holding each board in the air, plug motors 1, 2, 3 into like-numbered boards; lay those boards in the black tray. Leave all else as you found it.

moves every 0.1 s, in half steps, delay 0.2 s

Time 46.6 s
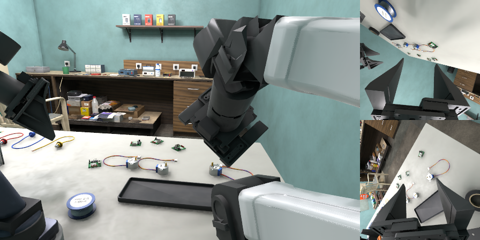C517 R526538360503566575569553451075 L428550366575561527447529580075

hold
R489492512504502509500 L513492516503498498500
R475480531508504526496 L533480538511494495493
R455478559509508547500 L555476572517490493500
R436482588505514566496 L575478602522484493494
R420492611501520581500 L591484627524480496500
R408504626495526590496 L599496638522478500494
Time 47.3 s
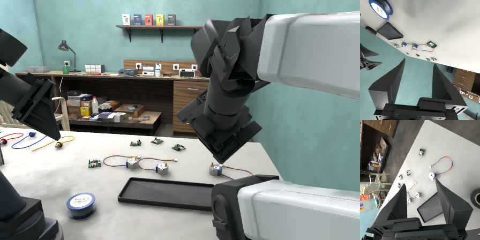C517 R524539363499567574563557448067 L431552369573562528446528579062

R404516631488530594500 L604506642519478504500
R403522632485532596496 L605510644518476505494
R406528630479536595500 L605516644519478507500
R403530625474536594496 L601522642517478508496
R401530623470538592500 L591524629514480507500
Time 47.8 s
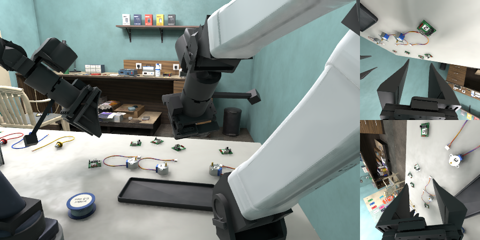C517 R510547383481573566526569432059 L447557391564566539436519574050

R400530621465538588497 L576522611512484507500
R404532619461538586500 L557514582
R407536612455538585494 L538504554
R412542606450538581500 L522498533504496499500
R417550599446538574500 L512494518
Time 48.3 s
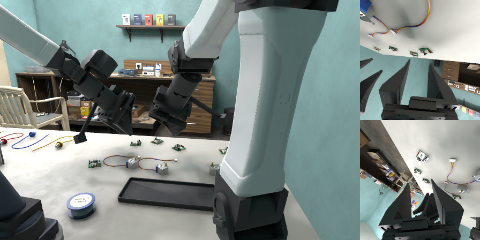C517 R495555405460572557480553418046 L461563411556568547429511569046

R425552586447534564500
R439552571453528553500
R459548546461522538500
R477542523469514523500
R490532507
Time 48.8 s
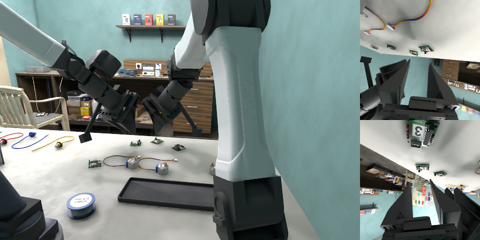C517 R483564425444568548450519415046 L462563412556567548428510569046

hold
hold
hold
hold
R494516499492502503500
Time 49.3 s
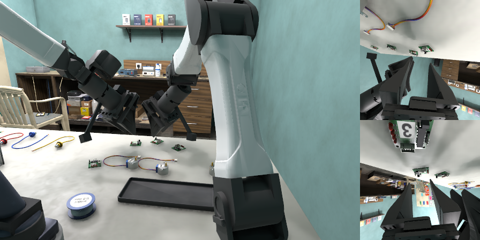C517 R481568426442568544446508416046 L462563412556567548428510569046

R489526495489504502500
R487540487485504503500
R485552481482504502500
R487554480481504501500
R490554481483502499500
R496548483
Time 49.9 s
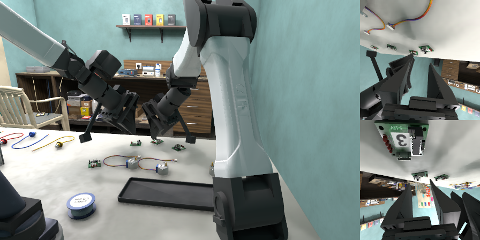C517 R480571425442570542445505417046 L462563412556567548428510569046

R503542486487502499500
R505534489
R505534489490504499491
hold
hold
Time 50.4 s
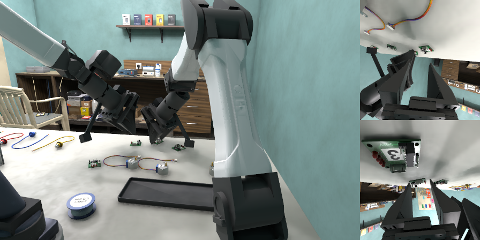C517 R479574424442571540444501417046 L462563412556567548428510569046

hold
R505532489492502498497
hold
R504532488492502498493
hold
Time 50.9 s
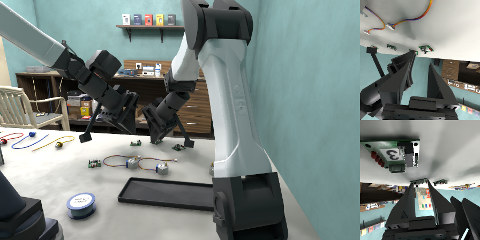C517 R479574424442571540444501417035 L462563412556567548428510569046

hold
hold
R503496493494504499490 L491502525502494503500
R505462497499506498500 L475506545502488506500
R507444493492514496500 L458512578501480509500
R511438488484526494500 L441516611502472511500
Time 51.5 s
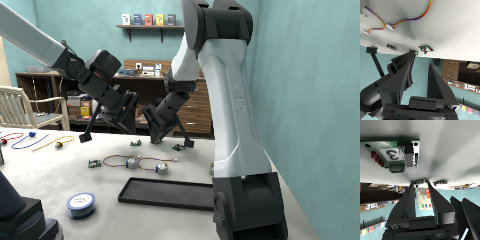C517 R479574424442571540444501417034 L462563413556567549428510568046

R514452488473544489500 L426520635502466513500
R513474487464560485500 L420520647503464515500
R512492482457574483500 L421520641502464513500
R514506478456586481500 L427520625501468512500
R518518476458594480500 L443520591499476510500
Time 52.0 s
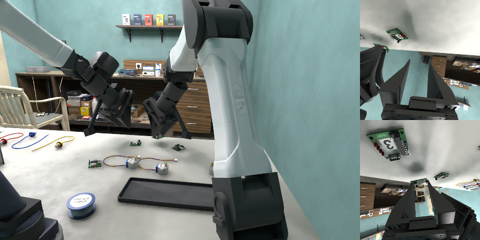C517 R481570423450577540433496426034 L453564431546568557418507556046

R521528474460600479500 L459518558498484508500
R523528473466602477500
R522522478473604477500 L486514512
R522514483485604477500
R520508487493606476500
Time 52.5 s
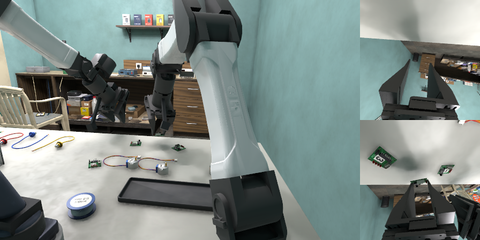C517 R481568421480589542405492470034 L443566448534568565410504543046

R521508488502606477500
R521508488511604476500
R522508490521602477500
R522506490527598475500
R522512490534592475500
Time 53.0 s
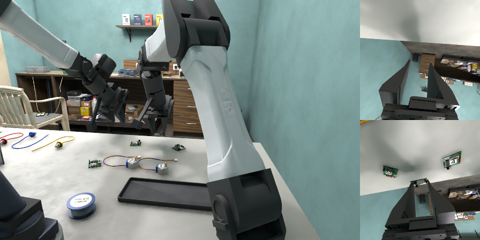C517 R483568419513590542403502525034 L443566448533569565410504543046

R519520490538584477500
R513528491538570482500
R509538492534556487500
R508548490
R507546493512524492500
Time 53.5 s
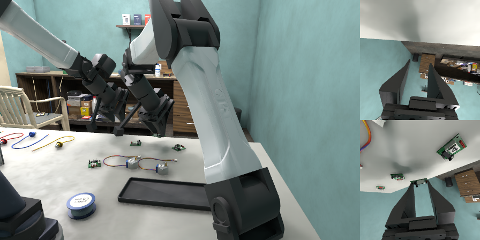C517 R483568417541579545425502566034 L443566448533569565410504543046

R506538498
hold
R503522501502504496500
hold
hold
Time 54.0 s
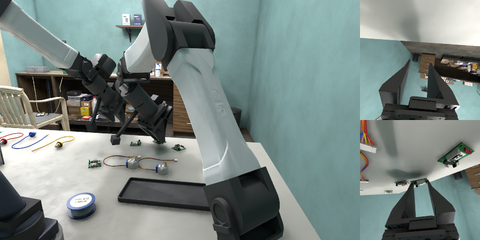C517 R484573416548575545433499574034 L443566448533569565410504543046

hold
R511520505502506499500
R515520512501512502500
R519524514502516503500
R517532515502516503500
R515536512500514500500
R510536508497510499500
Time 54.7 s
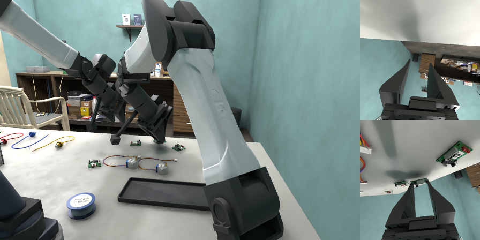C517 R484573417549575544435497576034 L443566448533569565410504543046

R501536502496504498500
R498536494494502499500
R499536491493502497500
R501536490493502497512
R502536492
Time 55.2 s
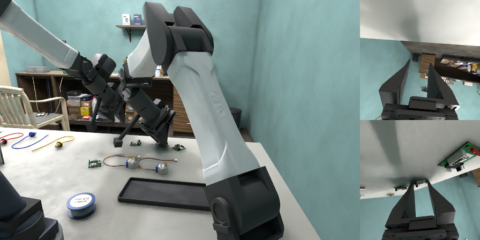C517 R486576418551575542438497579034 L443566448533569565410504543046

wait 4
R503496493494500499500 L495510503
R502460496498496501500 L494510502
R510442493490490499500
R518430491482480498500
R529424490471466495500
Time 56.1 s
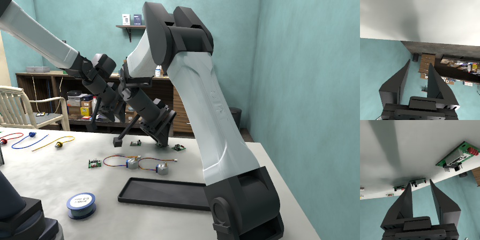C517 R486576418551575542438497579046 L443566448533569565410504543046

R548428485460454490492 L497510499
R565440479451444487500 L509506492499504503500
R573452473443436487500 L523500480501510502500
R574462467439430488500 L548490464503518501500
R573464466440426489495 L578484444504526499500
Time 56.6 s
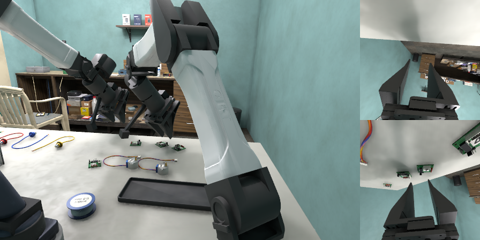C517 R491568417548579538427512568038 L443566448534569565410504543046

R572464464441422494500 L607492422503536501500
R571466462442420495500 L626504407501542502500
R573466461442418500500 L631506401501544502500
R576470462443416502495 L631506401501544502500
R577472461445416503500 L626506407502542503500
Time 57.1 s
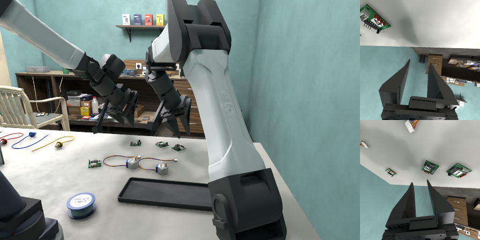C517 R506566412543587525411535530033 L457566439542568560417503555046

R577476461448416505500 L619508416502540503500
R572476464454422507500 L602514430501536504500
R564476470462432508500 L578522441499528506500
R549476480474446508500 L549528458497520507500
R534478487 L526532473496512508500
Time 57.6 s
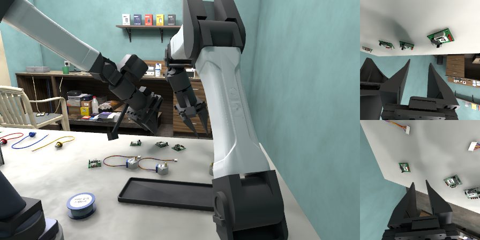C517 R520564407534593513409536480028 L480565421556567549433502575046

hold
R509484492
hold
hold
L504510507499500503500
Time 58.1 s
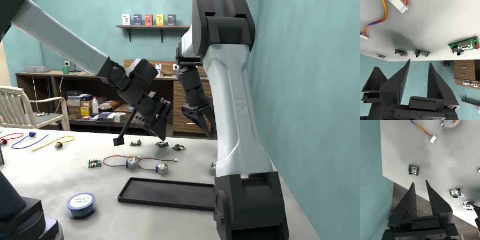C517 R526563405530595509415531457028 L486568416558569543439501579046

L502516511499498503500
L500526514498498504500
L496536515496498505500
L493542512496498508500
L494542509496498508500
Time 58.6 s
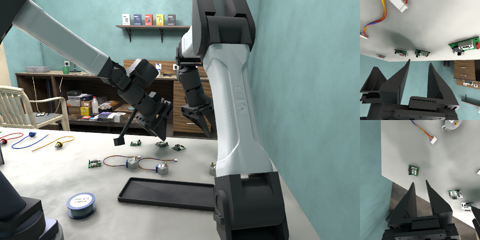C517 R526563404529595509416530456028 L486568417558569544439501579046

L492542503496498508500
L492542496496500508500
L491536494
hold
L492532496496500505491
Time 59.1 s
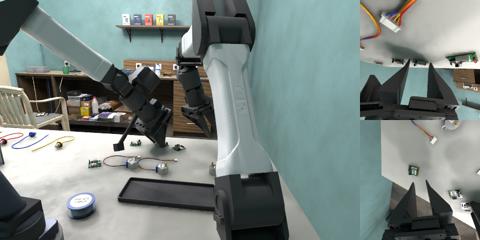C517 R526563404529595509416530455028 L485575417555572542438501579046

hold
hold
hold
L492530496496500505497
hold
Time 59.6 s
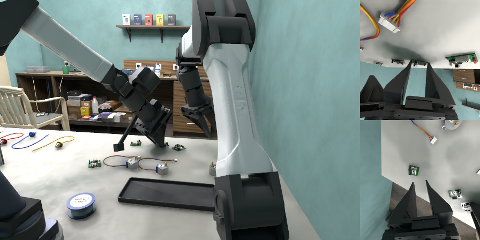C517 R527563404529595509416530455028 L485575417555572542438501579037

L492530496496500505493
hold
hold
hold
R501486494501490504500 L498488497500502500490
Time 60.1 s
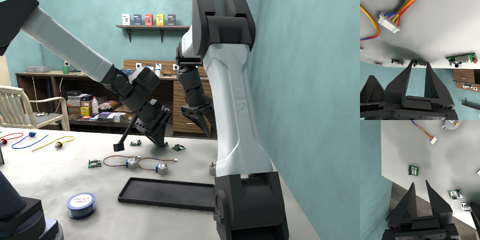C517 R527563404529595509416530455028 L485575417555572542438501579034

R500486493497478507500 L502452496502504496500
R489484488494460509500 L490440492499510496500
R472484487492442510500 L474434486498518494500
R452486486491428511500 L455420489502530484500
R431490486491416511500 L432416495506540477500
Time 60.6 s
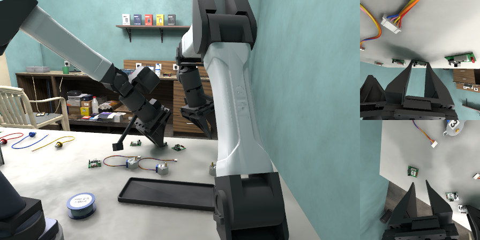C517 R526563403527596508419527448028 L484573416555573541439501579034

R411496485491410511500 L397432494508548473500
R400502483491408511500 L380446493513554470500
R394506481491410511500 L374458487518552469500
R390508482492412510500 L379464484521548470500
R386512477494414509500 L405470484519540475500
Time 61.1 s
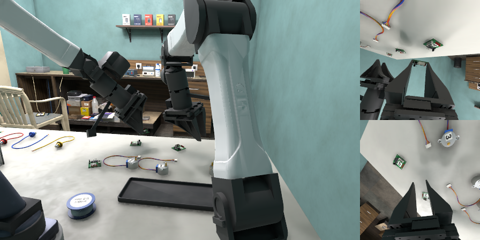C517 R516563399519598510446519418028 L469563416567567532452505588034

R387518471493420507500 L433474487518530481500
R407532468489432505500 L467478493
R430544470487448502500 L488484496512514489500
R460542479487466499500 L501488497
R484540487488482496500
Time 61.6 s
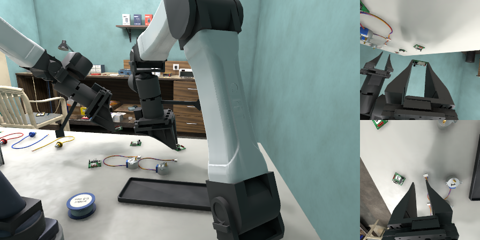C517 R494568392511599509494510401028 L448561415578557524468504595034

hold
R502528496 L502490499
hold
hold
R512518497494502499500 L499492498503502498500
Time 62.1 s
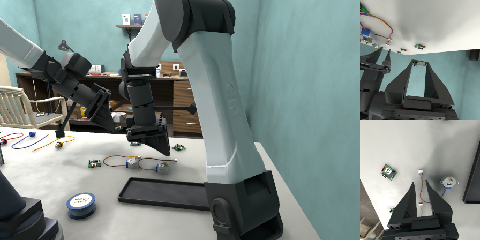C517 R491572390512599506504506400028 L448561415580556523470503595034

R521522496492504496500
R529528493491506494500
R532536491488508493500
R530542487486506493500
R523544487486504493500
R513540487487500492500
